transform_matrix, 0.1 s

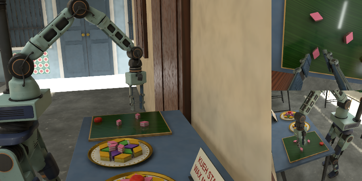R 541 169 83, -1 -2 -100, -88 -47 1, 40. Base. Camera 489 -1303 524, 3 97 -24, 100 -5 -5
matrix: 0.467 -0.885 -0.005 0.541 -0.884 -0.466 -0.018 0.169 0.013 0.013 -1.000 0.083; gripper: 0.040
base: 0.000 0.000 0.000

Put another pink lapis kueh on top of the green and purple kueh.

matrix: 0.467 -0.884 -0.002 0.543 -0.884 -0.467 -0.013 0.174 0.010 0.008 -1.000 0.081
